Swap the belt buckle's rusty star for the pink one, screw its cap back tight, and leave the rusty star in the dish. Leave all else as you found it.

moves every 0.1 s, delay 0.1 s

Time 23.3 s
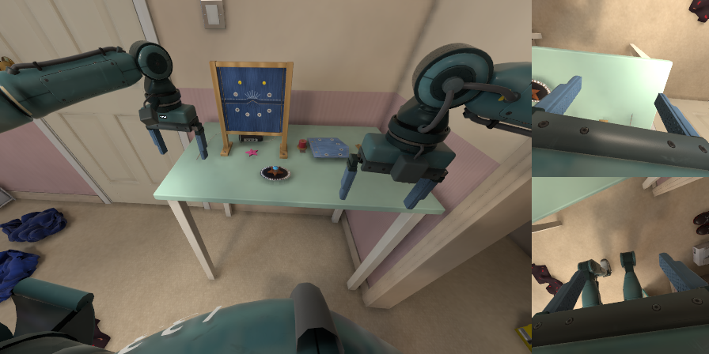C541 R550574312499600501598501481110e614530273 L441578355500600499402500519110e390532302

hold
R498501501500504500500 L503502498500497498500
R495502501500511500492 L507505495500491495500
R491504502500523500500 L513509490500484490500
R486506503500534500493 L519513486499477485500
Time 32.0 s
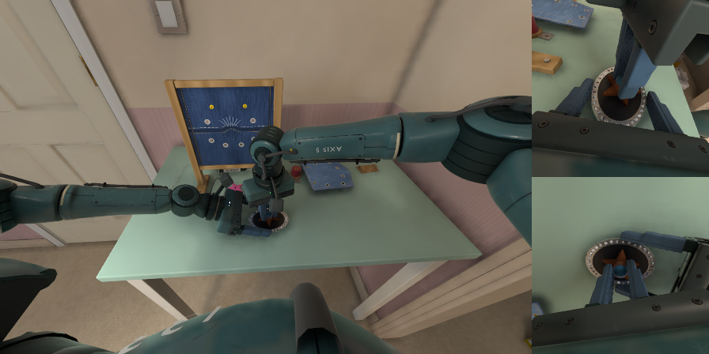C541 R501600326500600500407500462021e569527299 L501604326591540504505500400079e387554297

R499500500499453500500
R499500500500465500500
R499500500500478501500
hold
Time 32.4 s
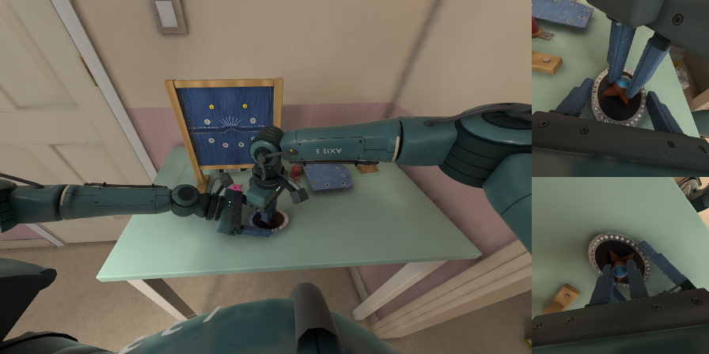C541 R501600326500600500450501413021e569529299 L501604326591541504505500400079e387554297

R500500500500497500500
hold
hold
R500500500499500500510 L500500500500500500519
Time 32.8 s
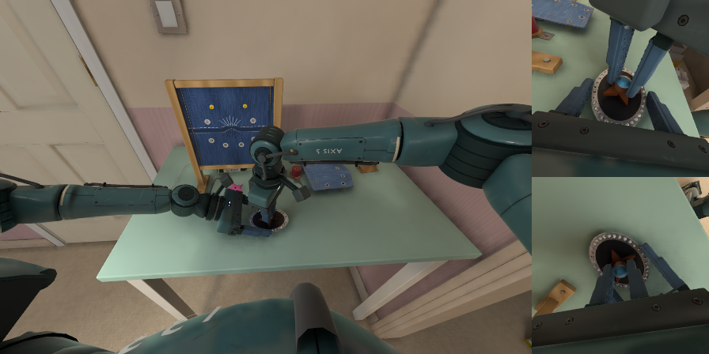C541 R501600326500600500455500411021e569529299 L501604326591541504505500400079e387554297

Re498497500
R499500500500500500500
hold
hold
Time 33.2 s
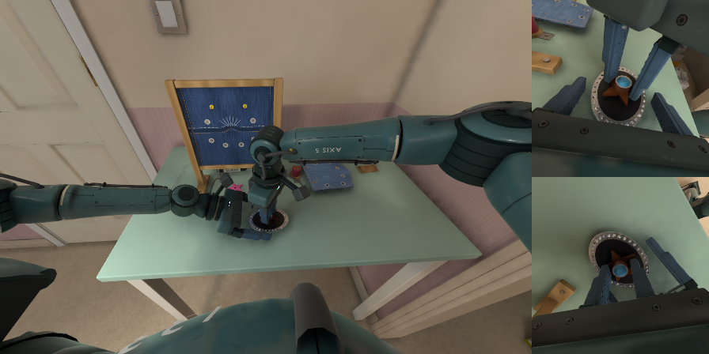C541 R500600326500600500455500411031e569528299 L501604326591541504505500400098e387554297

hold
R501500500500508500500
R501500500500523500500
R500500500500538500500
R500500500501549500500
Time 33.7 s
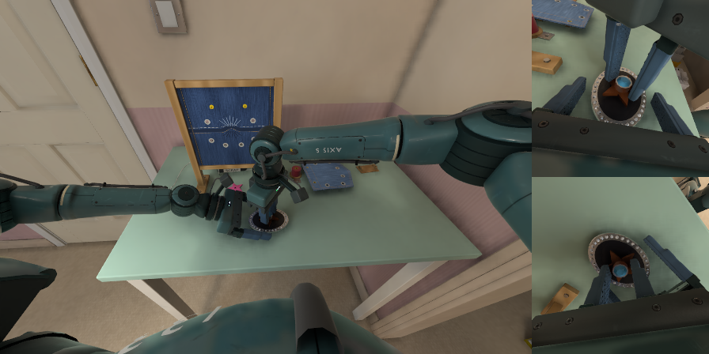C541 R501600326500600500443500418031e569528299 L501604326591541504505500400098e387554297

R500500500501554500500 L496500499
R500500500500556500500 L488499499
R500500500500556500500 L480499499
R500500500501556500500 L477499500
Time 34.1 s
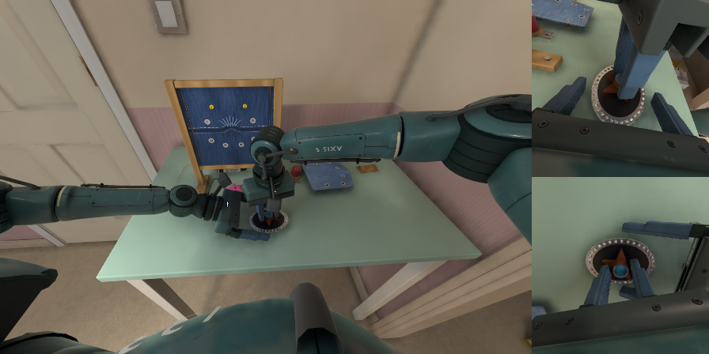C541 R500600326500600500402500478031e569526299 L499604326591541504505500400098e386554295

R500500500501546500500 L478499499
R500500500500530500500 L480499499
R500500500500515500500 L485500499
L492500500
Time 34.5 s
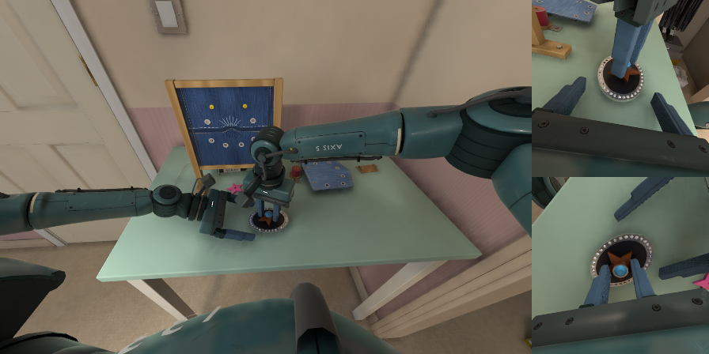C541 R500600326500600500409500541031e568524299 L490603325591541505505500400098e380553288

hold
hold
R500500500500500500469
hold
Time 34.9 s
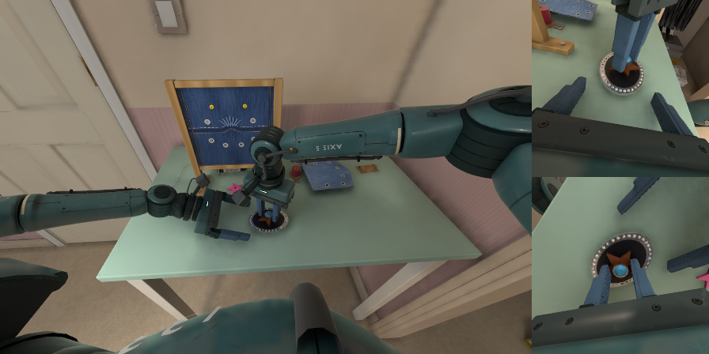C541 R500600326500600500411500545031e568524299 L488603325591541504505500400098e379552286

hold
hold
hold
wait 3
R500502500500491500500e498498500
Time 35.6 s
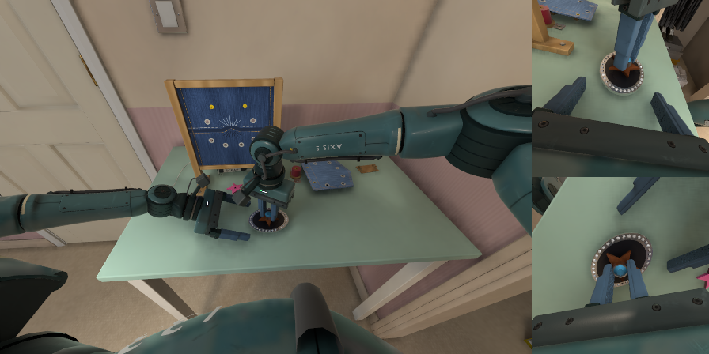C541 R500600326500600500411500545021e568524299 L488603325591541504505500400098e379552287

R500503500499481500500
R500503500499466500500
R500503500499453500500
R500503500500445500500
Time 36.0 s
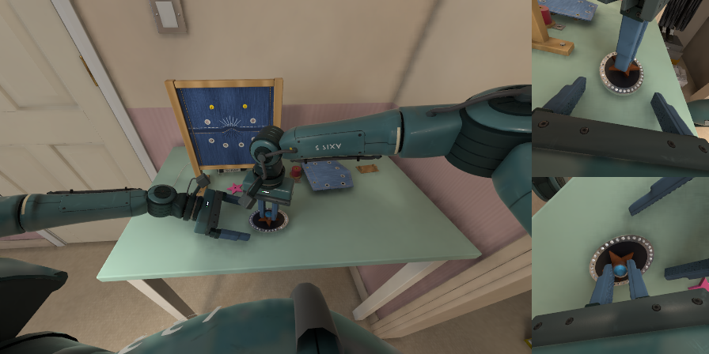C541 R500600326500600500402500521021e568524299 L488603326591541504505500400098e379552287

R500503500500444500500
R500503500499443500500
R500503500499443500500
R500503500499444500500
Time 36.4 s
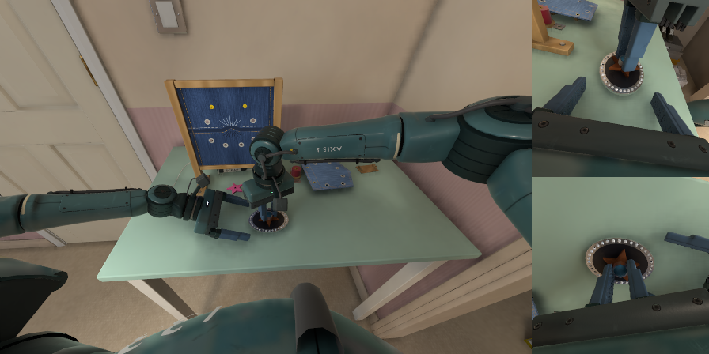C541 R500600326500600500416500446021e569527299 L488603326591541504505500400098e379552287

R500503500500444500500
R500503500499444500500
R500503499499443500500
R500503499499443500500
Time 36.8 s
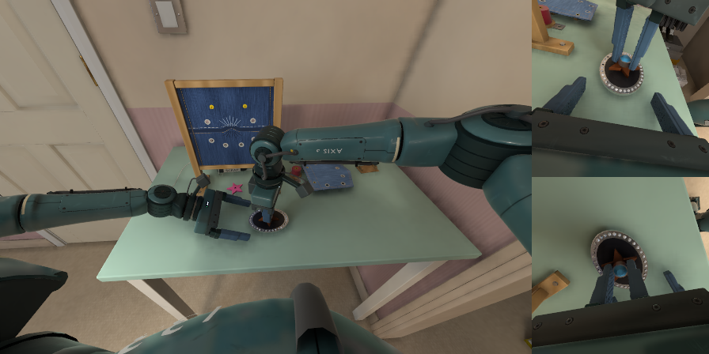C541 R500600326500600500480500402021e570529299 L488603326591541504505500400098e379552287

R500503499499443500500e501503500
R500503499499444500500
R500503499499444500500
R500503499499444500500
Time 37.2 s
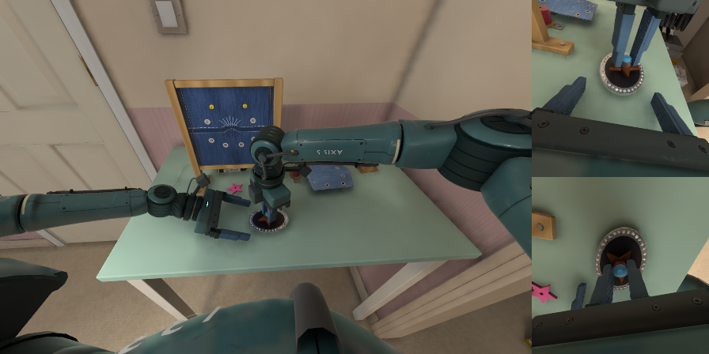C541 R500599326500600501557501418021e570530299 L488603326591541504505500400098e379552287

R500503499499443499500
R500503499499443499500
R500503499498444499500
R500503499499444499500
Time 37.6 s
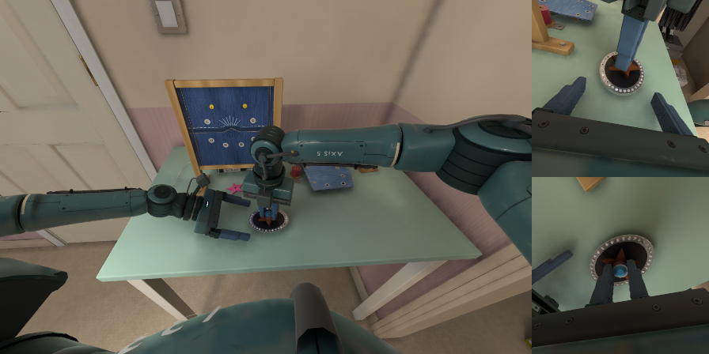C541 R500599326500600501599501483021e570532299 L488603325591541504505500400098e379552287

R500503499499443499500
R500503499499443500500
R500503499499446500500e500501500
R500503499499460500500
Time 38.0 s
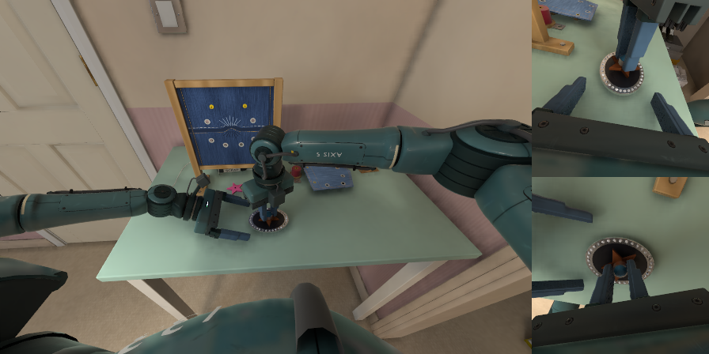C541 R500599326499600500581500559021e571534299 L488603325591541504505500400098e379552287

R500502499499476499510
R500502499500489499500
R500501500500496500500
R500500500
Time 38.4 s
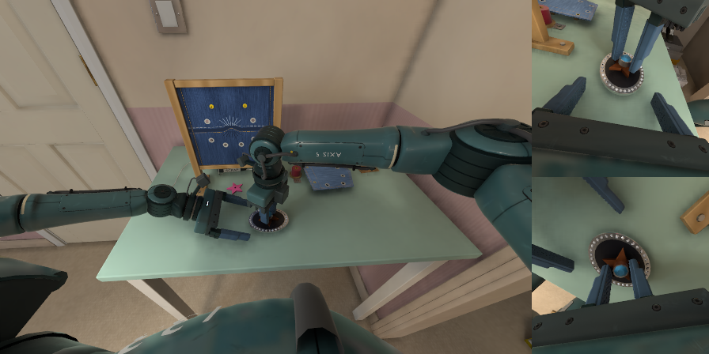C541 R500600326500600500552500586028e570533299 L488603325591541504505500400098e379552287

R500500500500503500500
R500500500500516500500
R500499500500531500500
R500499500500543500500
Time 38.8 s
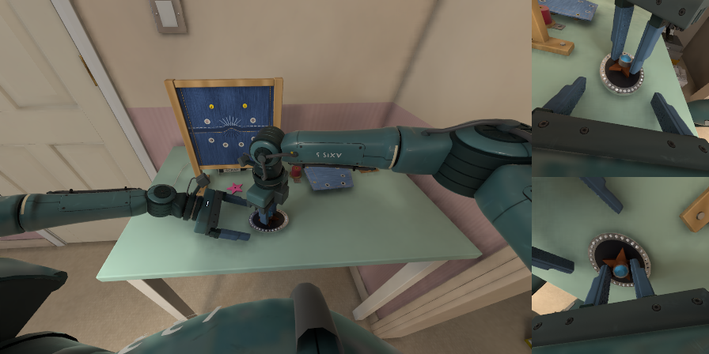C541 R500600326500600500558500582031e570534299 L488603325591541504505500400098e379552287

R500500500501551500500
R500500500501554500500
R500500500500555500500
R500499500500555500500
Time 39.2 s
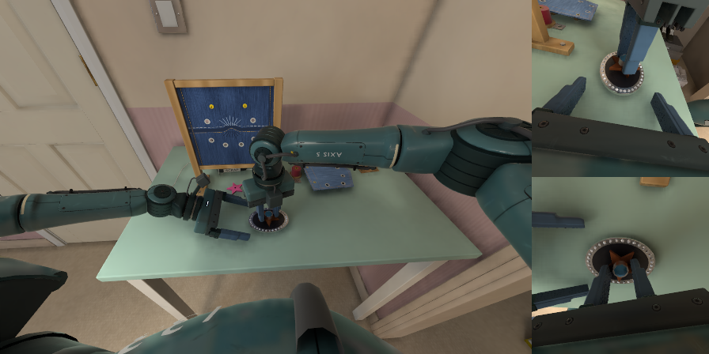C541 R500600326500600500593500536031e570533299 L488603325591541504505500400098e379552287

R500500500500555500500
R500500500501555500500e498493500
R500500500501555500500
R500500500501555500500
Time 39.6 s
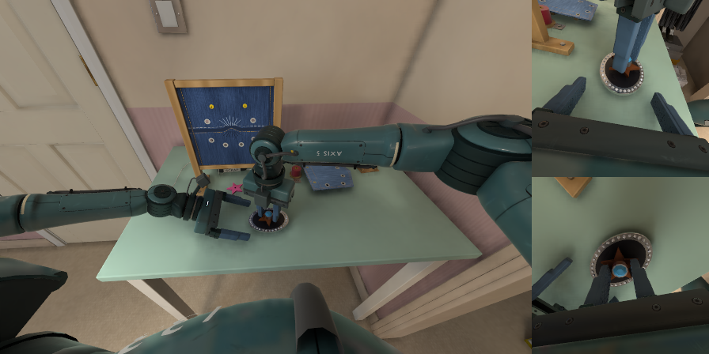C541 R500600326500600500591500459031e570531299 L488603325591541504505500400098e379552287

R500500500500555500500
R500500500500555500500
R500500500500555500500
R500500500501555500500
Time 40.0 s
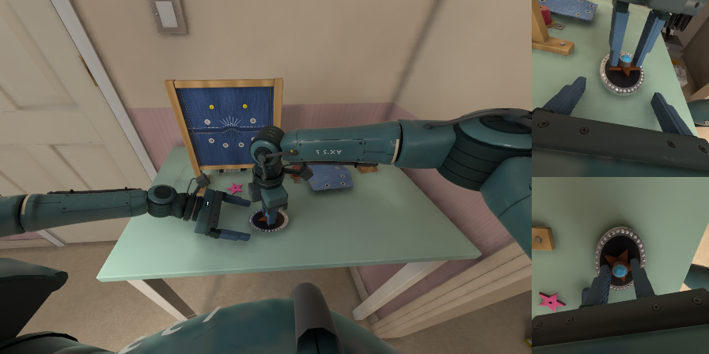C541 R500600326500600500525500403031e570530299 L488604325591541504505500400098e379552287

R500500500501555500500
R500500500501555500500e499492499
R500500500500555500500
R500499500500554500500
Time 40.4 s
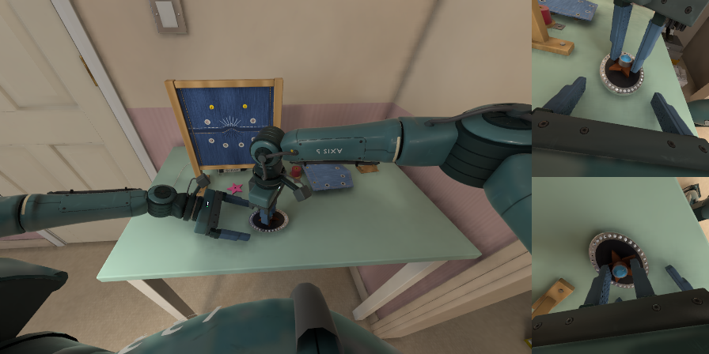C541 R501600326500600500449500414031e569528299 L488604325591541504505500400098e379552287

R500500500500555500500
R500500500501555500500
R500500500501555500500
R500500500500555500500
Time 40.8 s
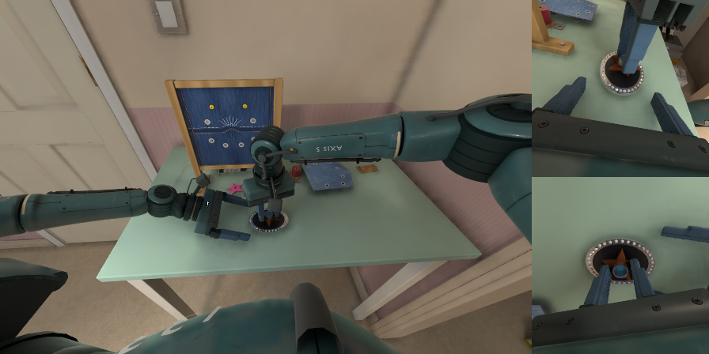C541 R500600326500600500403500476031e569526299 L488604325591541504505500400098e379552287

R500500500500552500500
R500500500500538500500
R500500500500521500500
R500500501500509500500
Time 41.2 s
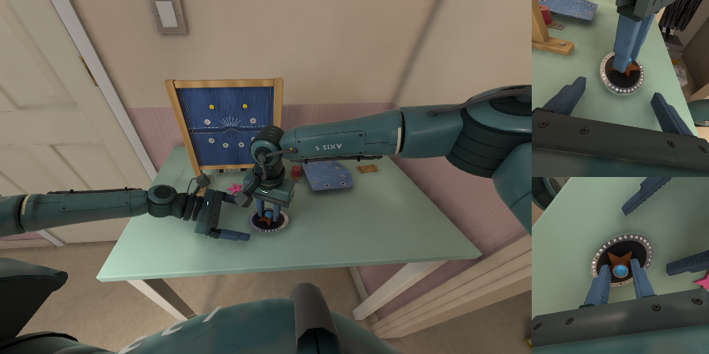C541 R500600326500600500410500543031e568524299 L488604325591541504505500400098e379552287

hold
R500500500
R500500500500500500469
hold
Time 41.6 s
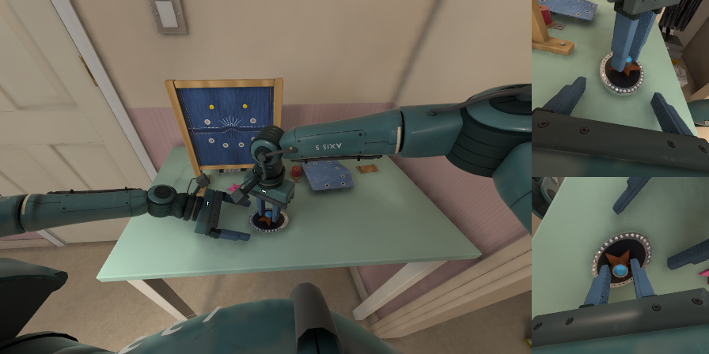C541 R500600326500600500414500551031e568524299 L488604325591541504505500400098e379552287

hold
hold
hold
hold
R500501500500492500500
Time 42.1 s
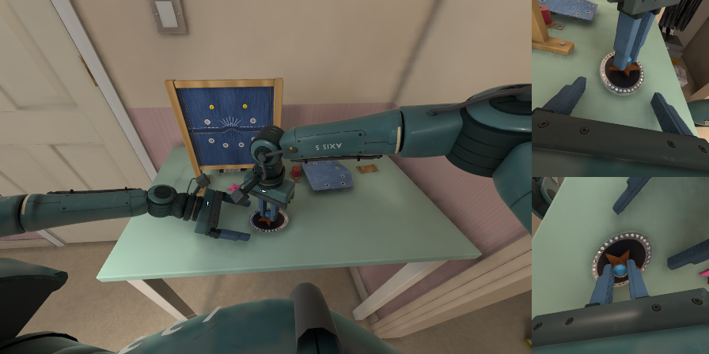C541 R500600326500600500414500551021e568524299 L488604325591541504505500400098e379552287

R500503500500481500500e499500500
R500503500500465500500
R500503500500452500500
R500503500499445500500
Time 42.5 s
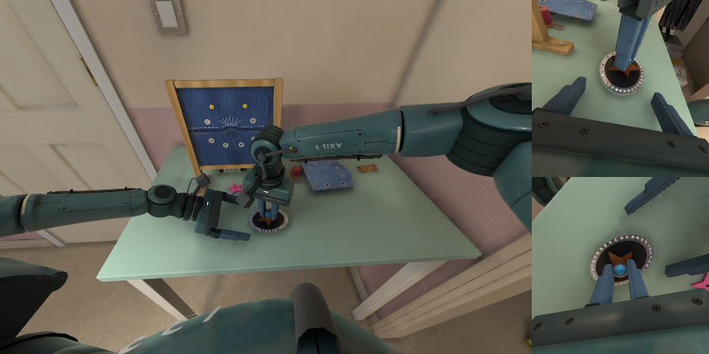C541 R500600326500600500404500527021e568524299 L488603326591541504505500400098e379552287

R500503500499443500500
R500503499499443500500
R500503499500443500500
R500503499499443500500
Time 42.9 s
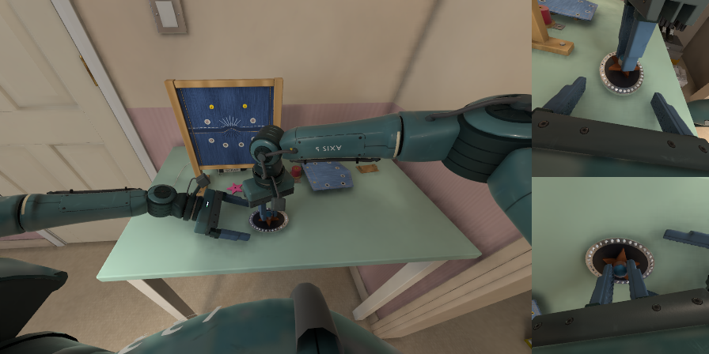C541 R500599326500600500414500450021e569527299 L488603326591541504505500400098e379552287

R500503499499443500500
R500503499499443500500
R499503499499443500500
R500503499499442500500e501502500
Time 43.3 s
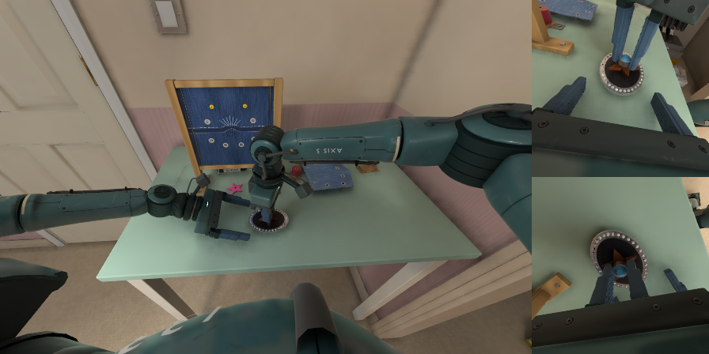C541 R500599326500600500476500403021e570529299 L488603326591541504505500400098e379552287

R500503499499442500500
R500503499499443500500
R500503499499443500500
R500503499499443499500
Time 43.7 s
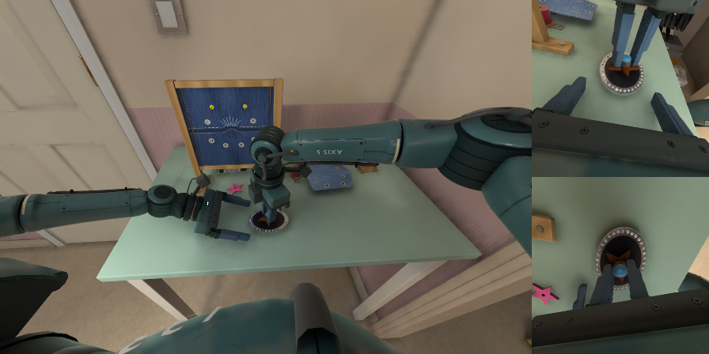C541 R500600326499600501555501416021e570530299 L488604326591541504505500400098e379552287

R500503499499443499500
R500503499498443499500
R500503499498443500500
R500503499499443500500
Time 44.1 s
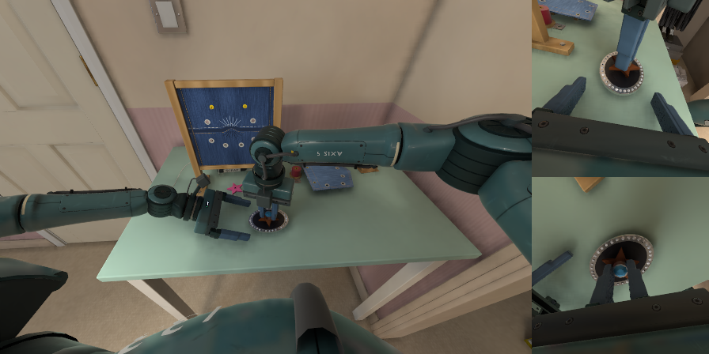C541 R500599326500600501598500482020e570532299 L488604326591541504505500400098e379552287

R500503499499443500500
R500503499499443499500
R500503499499445500500
R500502499499459500500
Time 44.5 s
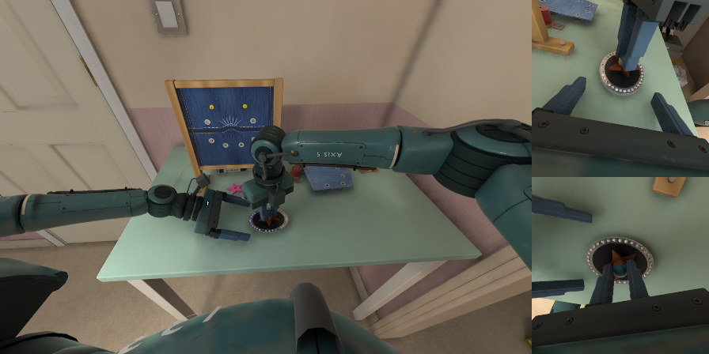C541 R500599326500600500581500558021e571534299 L488604325591541504505500400098e379552287

R500501499500476500510
R500501499500489500500
hold
hold
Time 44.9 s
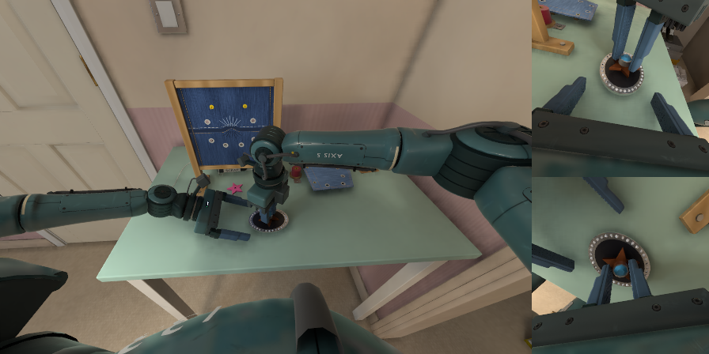C541 R501600326500600501551500586030e571534299 L488604325591541504505500400098e379552287

R500500500500503500500
R500500500500515500500
R500500500500530500500e499496500
R500500500500544500500
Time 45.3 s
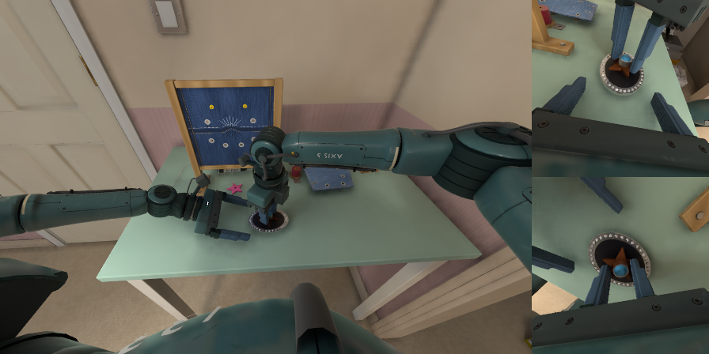C541 R501600326500600500554500584031e571534299 L488604325591541504505500400098e379552287

R500500500500551500500
R500500500500554500500
R500499500500555500500
R500499500500555499500
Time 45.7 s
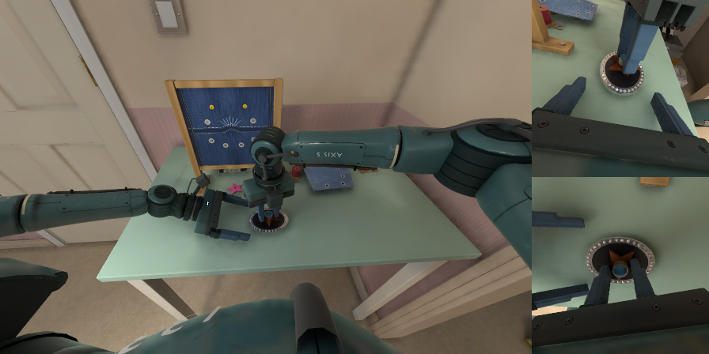C541 R500600326500600500596500527031e571533299 L488604325591541504505500400098e379552287

R500500500501555499500e497494500
R500500500501555500500
R500500500501555500500
R500500500500555500500
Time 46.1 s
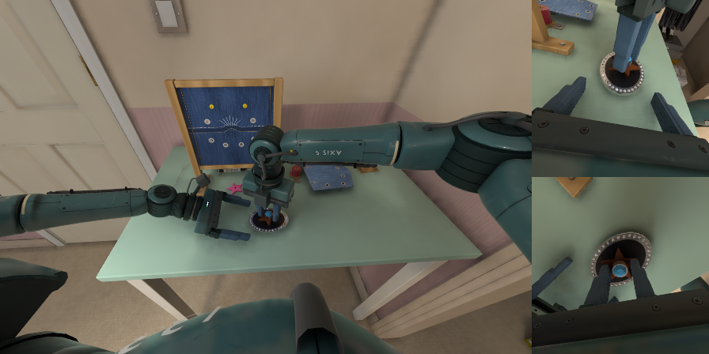C541 R500599326500600500591500459031e570531299 L488603325591541504505500400098e379552287

R499500500500555500500
R500500500501555500500
R500500500501555500500e500492499
R500500500501555500500
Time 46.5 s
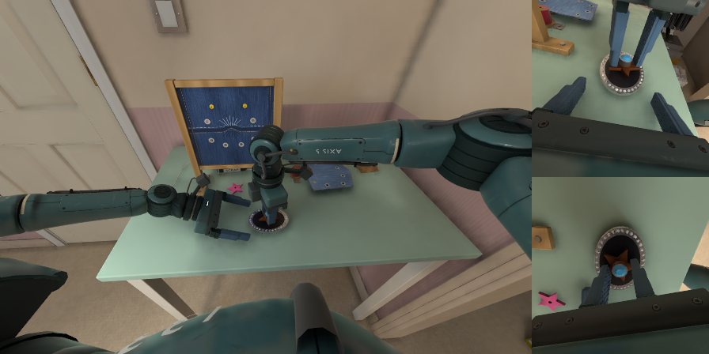C541 R500599326500600500526500403031e570530299 L488603325591541504505500400098e379552287

R500500500501555500500
R500500500500555500500
R500500500500555500500
R500500500501555500500
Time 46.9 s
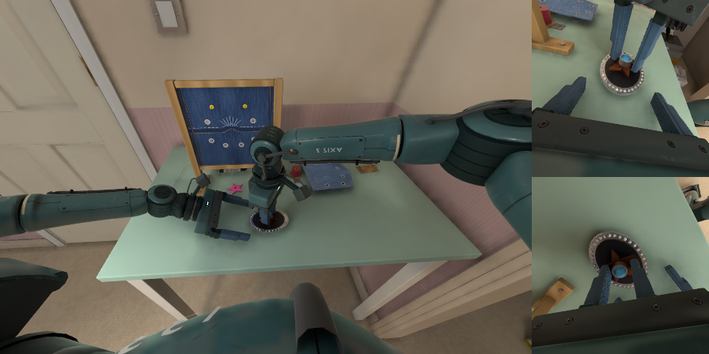C541 R500600326500600500458500409031e569528299 L488604325591541504505500400098e379552287

R500500500501555500500
R500500500500555500500
R500500500500555500500
R500499501501555500500e496491499
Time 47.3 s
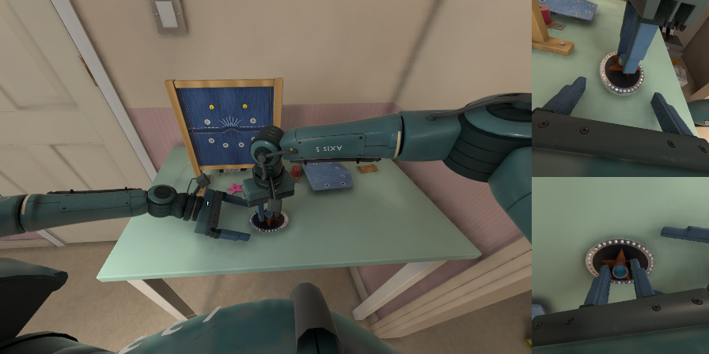C541 R500600326500600500406500466031e569526299 L488604325591541504505500400098e379552287

R500499500501552500500
R500500500500538500500
R500500500500521500500
R500500500500509500500
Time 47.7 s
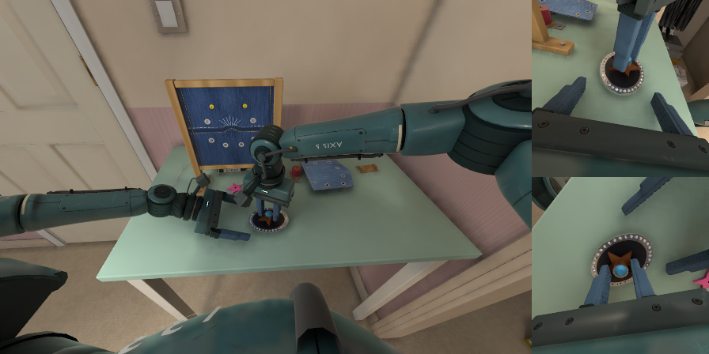C541 R500599326500600500410500544031e568522298 L488603325591541504505500400098e379552287

hold
hold
R500500500500500500469
hold
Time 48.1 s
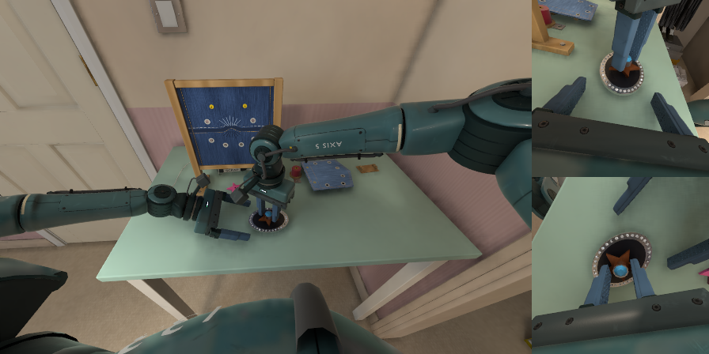C541 R500599326500600500414500551031e567522298 L488603325591541504505500400098e379552287

hold
hold
hold
hold
R500502500500491500500
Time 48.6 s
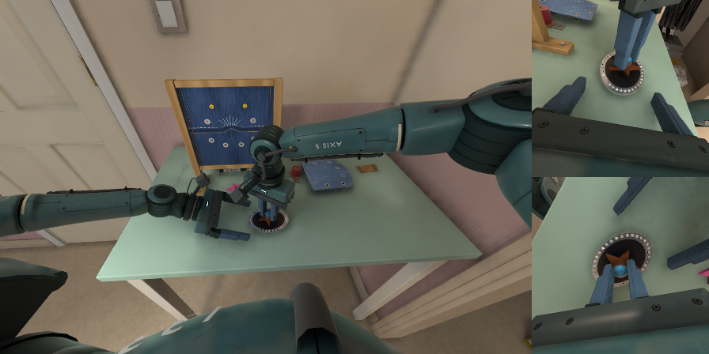C541 R500599326500600500414500551021e567522298 L488603325591541504505500400098e379552287

R500503500500481500500
R500503500499465500500
R500503500499452500500
R500503500499445500500
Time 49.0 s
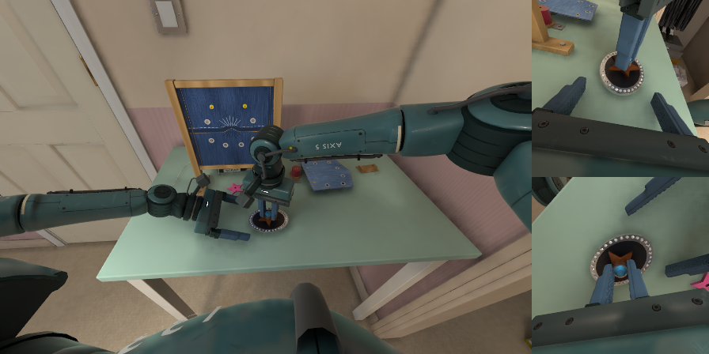C541 R500599326500600500404500527021e568523299 L488603326591541504505500400098e379552287

R500503500500443500500
R500503500499443500500
R500503500499443500500
R500503500499442500500e502504500
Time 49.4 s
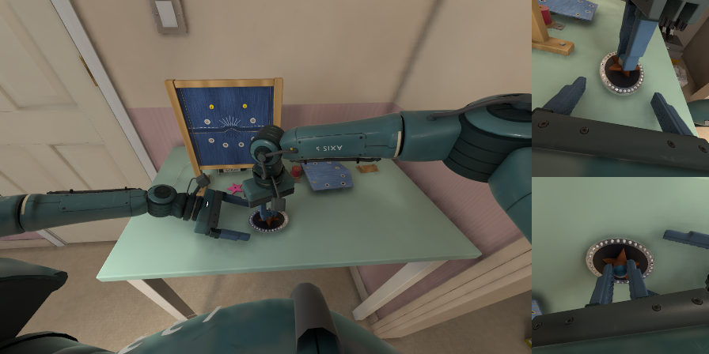C541 R500599326500600500409500459021e569526299 L488603326591541504505500400098e379552287

R500503500499442500500
R500503500499443500500
R500504500499443500500
R500504500499443500500
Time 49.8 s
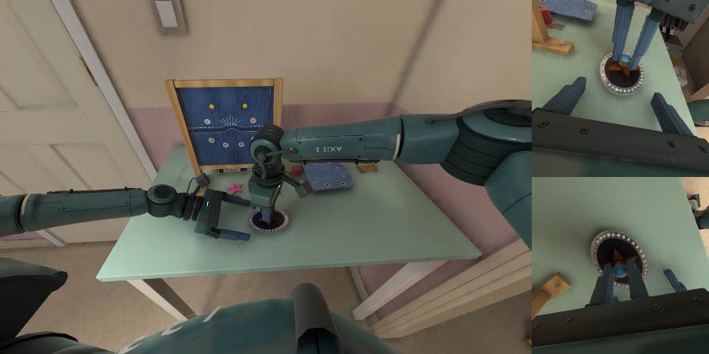C541 R501599326500600500477500403021e569528299 L488603326591541504505500400098e379552287

R500504500499443500500
R500504499499442500500
R500504499498442500500
R500504499498443500500
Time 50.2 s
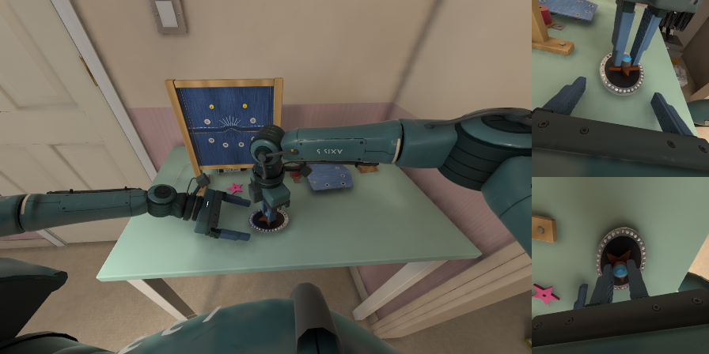C541 R501599326500600501545501411021e570530299 L488603326591541504505500400098e379552287

R500504499499443500500e498503501
R500504499499443500500
R500504499499442499500
R500504499499443499500
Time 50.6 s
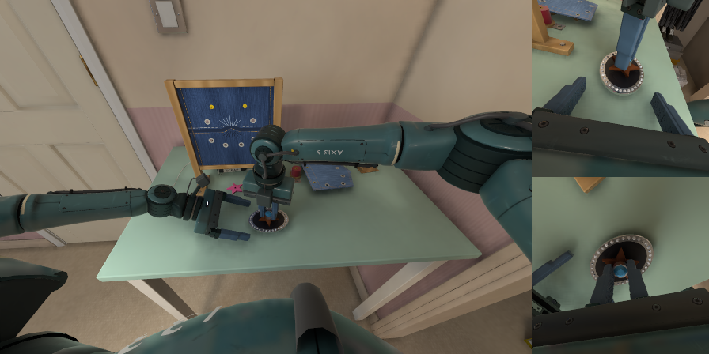C541 R500599326499600501596501472021e570531299 L488603326591541504505500400098e379552287

R500504499499443500500
R500504499499443500500
R500503499499445499500
R500503499499459499500
